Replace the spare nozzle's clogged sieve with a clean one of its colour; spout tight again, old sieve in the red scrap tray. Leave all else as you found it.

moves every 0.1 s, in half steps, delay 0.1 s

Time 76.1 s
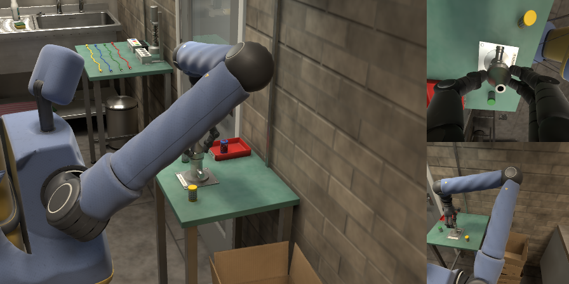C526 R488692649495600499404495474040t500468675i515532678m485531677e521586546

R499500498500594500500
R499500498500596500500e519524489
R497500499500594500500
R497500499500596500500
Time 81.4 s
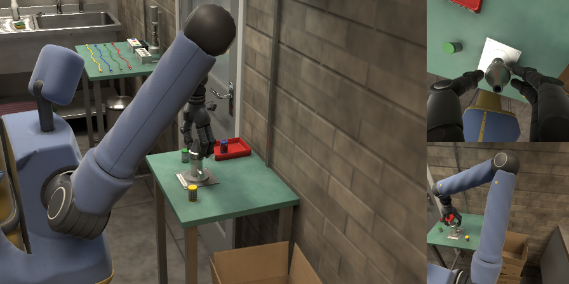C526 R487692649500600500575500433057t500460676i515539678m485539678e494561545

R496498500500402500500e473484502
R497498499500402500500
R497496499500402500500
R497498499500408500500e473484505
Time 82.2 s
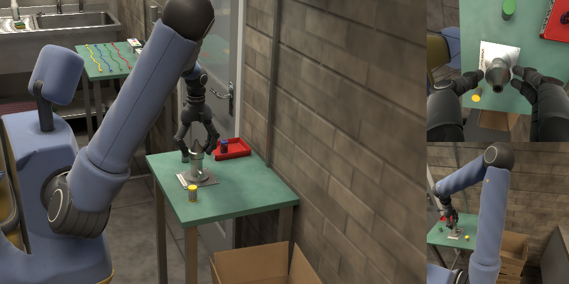C526 R487692649500600500587500550057t500460676i515539678m485539678e484555547

R497498499
hold
Rt500505500i500495500m500494500
R497498502500502500500m500490500
Rt500505500i500495500m500495500
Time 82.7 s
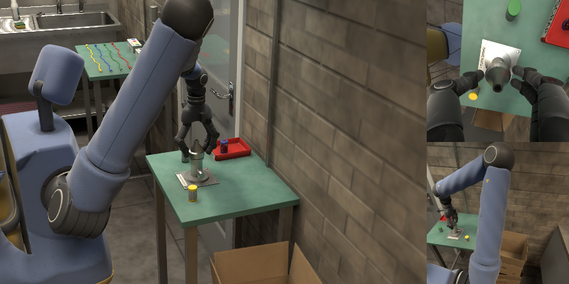C526 R487692649500600500586500551052t500462676i515537678m485537678e484555546

R498498501500502500500t500505500i500495500m500496500
R498498501500504500500t500499500i500495500m500501500
R498498501500508500500t500512497i500492498m500491498
R498498501500524500500t500528490i500481494m500480494
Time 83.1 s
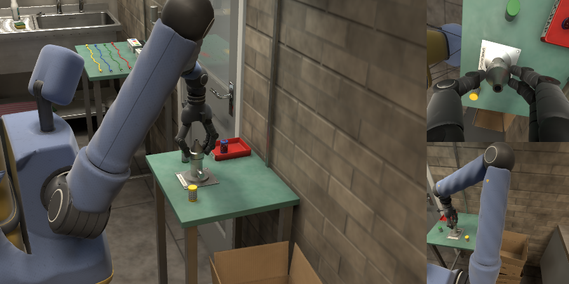C526 R487692649500600500587500549046t500463677i515532678m485532678e484556546

R496498500499560498500t500541482i500471489m500469489e516510500
R497498502499588498500t500540482i500471489m500471490
R498498504500598500500t500539483i500470490e533518497
R499498503500600500500t500538484i500471490m500472490
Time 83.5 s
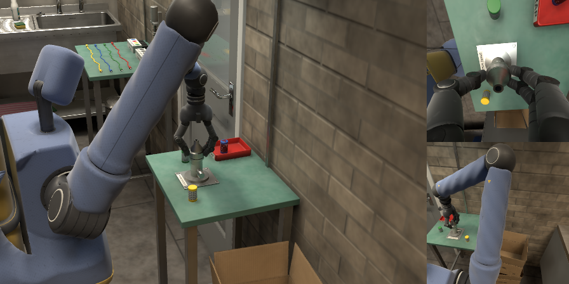C526 R487692649500600500600500502041t500467676i515531677m485529677e489558546

R499498503500600500500t500537484i500472490
R499496503502600499500t500536485i500473491m500474491e532522495
R499498503502600499500
R499498503500600500500i500474491
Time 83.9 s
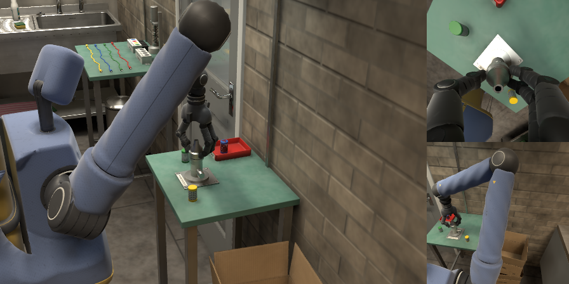C526 R487692649500600500575500434041t500467676i515531677m485529677e496563545

R501496502500600500500t500535486e528520500
R501496502499600498500
R501498502499600498500
R501496502502600499500e527522495
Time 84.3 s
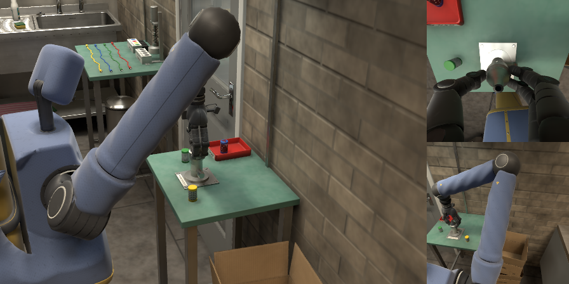C526 R487692649500600500511500401041t500467676i515531677m485529677e502567546

R500496500502600499500
R500498500499600498500e523520500
R502498499499602498500
R500496500499602498500e522520498
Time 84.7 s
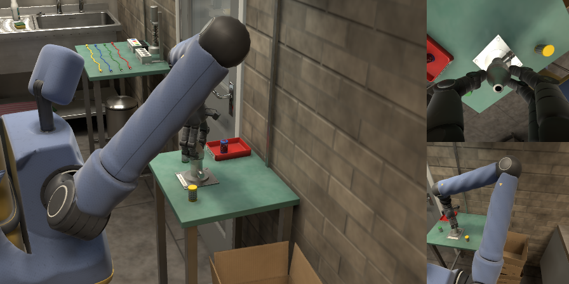C526 R487692649500600500440500420041t500467676i515531677m485529677e507571545

R499496498500600500500
R499496498499600498500e521520500
R499496498499600498500t500534487i500475492m500475492
R499496498499600498500e520518502
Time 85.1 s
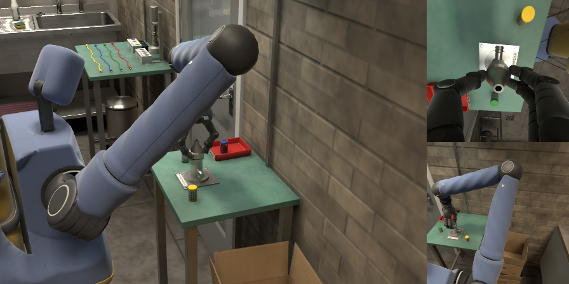C526 R487692649500600500402500481041t500467676i515531677m485529677e512576545

R499496498499600498500
R496498498499598498500e516516504
R496498498499596498500t500531488m500475492
R496496498499596498500i500475492m500476492
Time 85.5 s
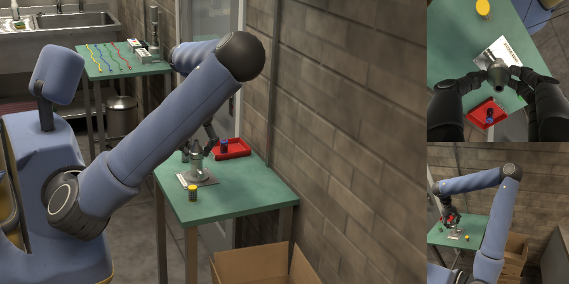C526 R487692649500600501415499552041t500467676i515531678m485530677e516580545

R496496500499596498500t500530489i500476492e515518505
R496498500499594498500
R496496500497594499500e513514506
R496496500498596501500
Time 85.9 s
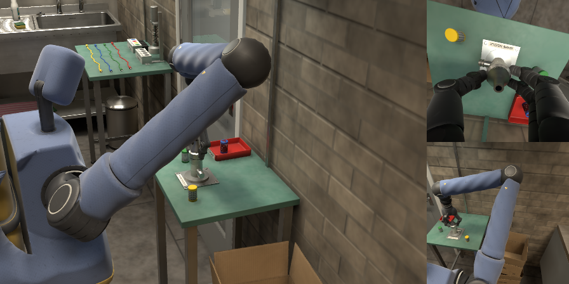C526 R487692649500600501469499595041t500467676i515531678m485530677e519584546

R496498500499596498500e515516505
R496496500499588498500t500530489m500477493e495494503
R494496501497576499500e481480499
R497496502498552501500
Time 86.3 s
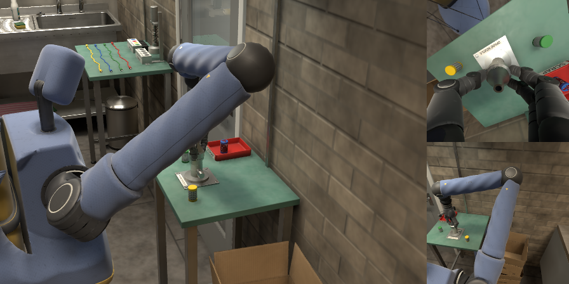C526 R487692649500600500536500593041t500467676i515531678m485530677e518583547

R497496502
R497496502500506500500i500477493
hold
Rm500478493
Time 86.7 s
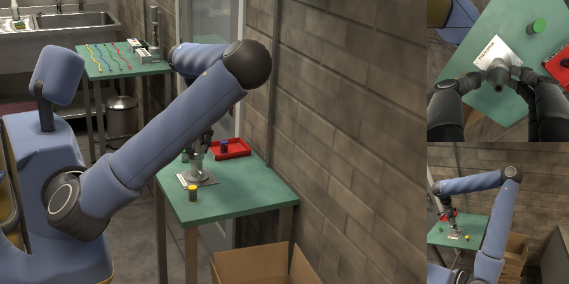C526 R487692649500600500551500586041t500467676i515531678m485530677e518583546

R497496502498498501500t500515496i500488497m500488497
Rt500499500i500499500m500499500
R497498502500498500500t500499500i500501500m500501500
R496498500500496500500t500498500i500503500m500503500
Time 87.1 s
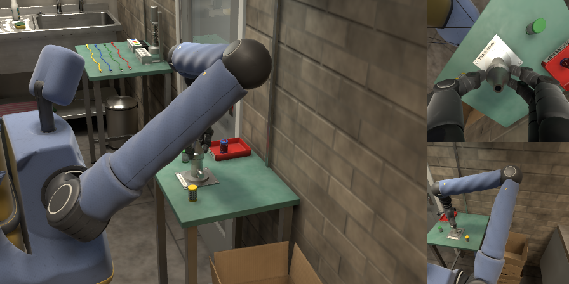C526 R487692649500600500550500586045t500464676i515532678m485531678e518583547

R496498500498488501500t500498500i500504500m500504500e499496498
R498498501498476501500t500495500i500506500m500507500
R498498501500452500500m500507500
R498498501500426500500t500498500i500503500m500505500e490488494
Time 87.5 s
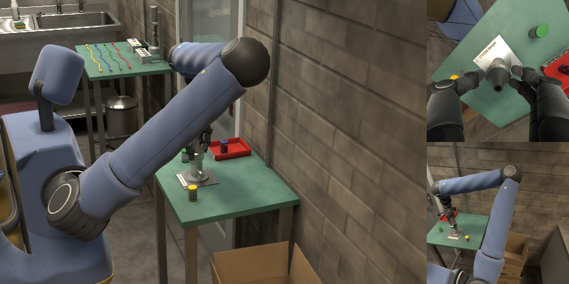C526 R487692649500600500532500595055t500460676i515538678m485537678e517582547

R497498499500410500500t500499500m500502500
R496498500500406500500e485484495
R498498501500406500500
R499498503500404500500e484482496
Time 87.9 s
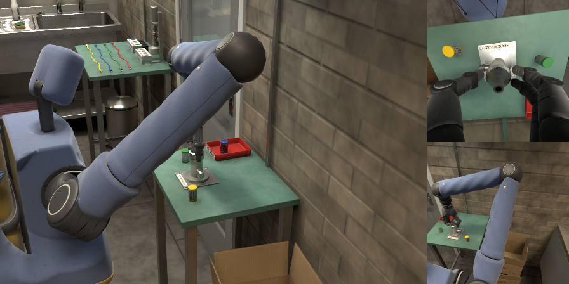C526 R487692649500600500473500596057t500460676i515539678m485539678e515579546

R498498501500404500500
R497498502500404500500e485482497
R498498501500406500500
R498496501500406500500e482484497
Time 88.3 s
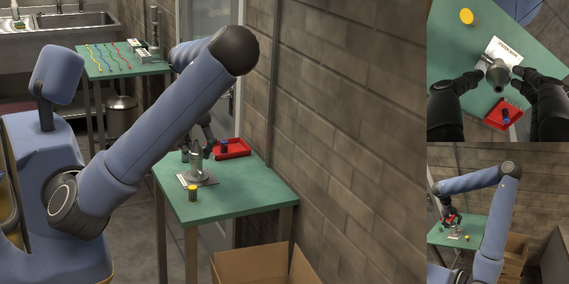C526 R487692649500600500416500555057t500460676i515539678m485539678e511575545

R498498501500406500500
R497496502500404500500e480482498
R498498501500402500500
R498498501500400500500e478482499
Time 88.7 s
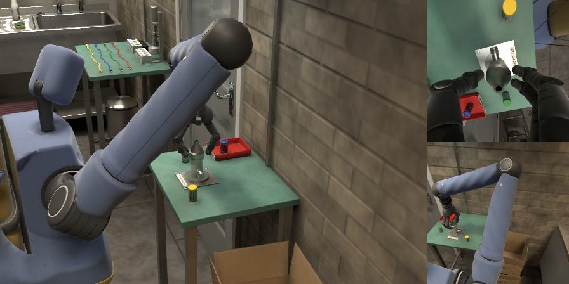C526 R487692649500600500403500477057t500460676i515539678m485539678e505570545

R497498502500400500500
R496498500500400500500e475480501
R497498502500402500500
R498498501500402500500
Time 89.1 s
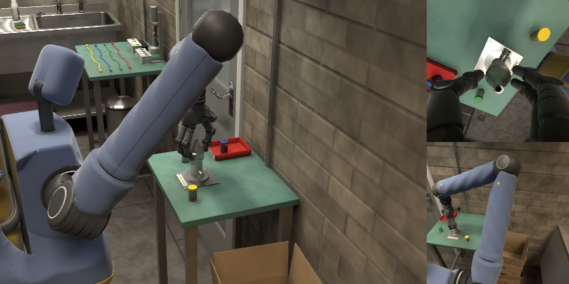C526 R487692649500600500444500417057t500460676i515539678m485539678e500565545

R498498501500400500500e477482500
R497498499500400500500
R496496500500400500500e472482500
R496498500500400500500
